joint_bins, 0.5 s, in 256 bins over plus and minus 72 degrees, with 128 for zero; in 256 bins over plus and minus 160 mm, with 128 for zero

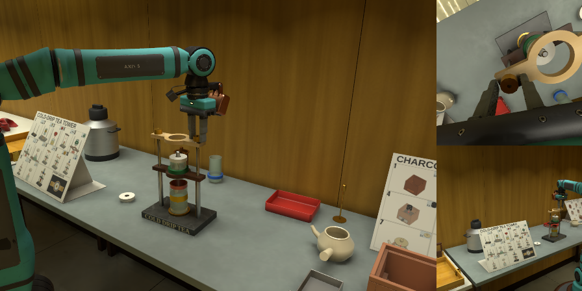R joints 40 -7 96 0 91 -18, 460 -337 307, 0 0 -100, 38 92 0, 36. Base. Camera -437 -763 610, 88 35 -32, 37 -93 1

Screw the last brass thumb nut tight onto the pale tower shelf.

128 128 128 128 127 23 84 128 128 128
